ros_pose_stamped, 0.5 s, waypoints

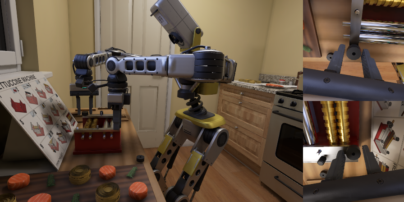R 537 -82 112, 0 0 -100, 98 -17 0, 35. L 470 118 110, -1 0 -100, -51 -86 0, 34. Base. Camera 709 703 341, -53 -82 -22, -84 54 5
right_pose: {position: {x: 0.5370, y: -0.0823, z: 0.1124}, orientation: {x: 0.766, y: 0.643, z: 0.001, w: 0.002}}
right_gripper: {position: 0.0353}
left_pose: {position: {x: 0.4701, y: 0.1183, z: 0.1099}, orientation: {x: 0.964, y: -0.265, z: -0.003, w: 0.000}}
left_gripper: {position: 0.0339}
base: {forward: 0.0000, left: 0.0000, turn_left: 0.000}

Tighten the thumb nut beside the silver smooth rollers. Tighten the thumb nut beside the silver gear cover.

right_pose: {position: {x: 0.5362, y: -0.0823, z: 0.1119}, orientation: {x: 0.320, y: 0.947, z: 0.002, w: 0.001}}
right_gripper: {position: 0.0336}
left_pose: {position: {x: 0.4700, y: 0.1178, z: 0.1104}, orientation: {x: 0.964, y: 0.266, z: 0.000, w: -0.002}}
